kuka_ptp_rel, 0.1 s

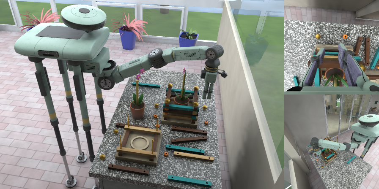R joints -10 118 90 39 69 110 -36, 841 -138 158, -1 -4 -100, 5 -100 4, 37. Torso joints 612. Base. Camera 685 -1297 967, -14 79 -59, 98 17 0

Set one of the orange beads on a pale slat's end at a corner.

PTP_REL {A1 0.28, A2 -1.83, A3 -0.47, A4 0.84, A5 -0.44, A6 -2.30, A7 -0.94}
